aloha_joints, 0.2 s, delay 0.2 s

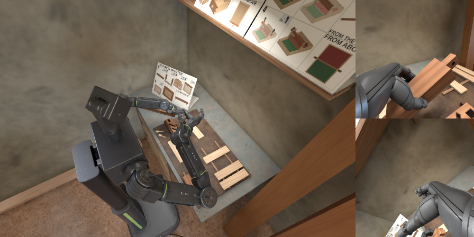R joints 50 28 -51 139 15 -74 146, 458 42 510, 32 94 -7, 91 -33 -26, 81, tips 13 -10 103, 18 89 104, 3 90 105, -11 90 102, -24 88 86. L joints 15 57 -36 102 80 -27 21, 502 205 189, 2 -66 -75, -99 8 -10, 40, tips 13 -7 105, 18 -60 105, 4 -59 105, -11 -59 102, -23 -59 92. Torso joints 877. Base. Camera 114 -533 1278, 25 57 -78, 88 -46 -5
[0.265, 0.989, -0.634, 1.777, 1.388, -0.469, 0.363, 0.49, 0.013, -0.007, 0.105, 0.018, -0.060, 0.105, 0.004, -0.059, 0.105, -0.011, -0.059, 0.102, -0.023, -0.059, 0.092, 0.864, 0.482, -0.887, 2.427, 0.262, -1.294, 2.544, 1.00, 0.013, -0.010, 0.103, 0.018, 0.089, 0.104, 0.003, 0.090, 0.105, -0.011, 0.090, 0.102, -0.024, 0.088, 0.086, 0.877, 0.000, 0.000, 0.000]

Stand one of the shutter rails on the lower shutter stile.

[-0.032, 0.977, -0.264, 1.648, 2.178, -0.610, -0.243, 0.31, 0.014, -0.051, 0.091, 0.017, -0.037, 0.097, 0.004, -0.047, 0.101, -0.010, -0.054, 0.101, -0.022, -0.057, 0.092, 0.864, 0.482, -0.887, 2.427, 0.261, -1.295, 2.544, 1.00, 0.013, -0.010, 0.103, 0.018, 0.089, 0.104, 0.003, 0.090, 0.105, -0.011, 0.090, 0.102, -0.024, 0.088, 0.086, 0.877, 0.000, 0.000, 0.000]
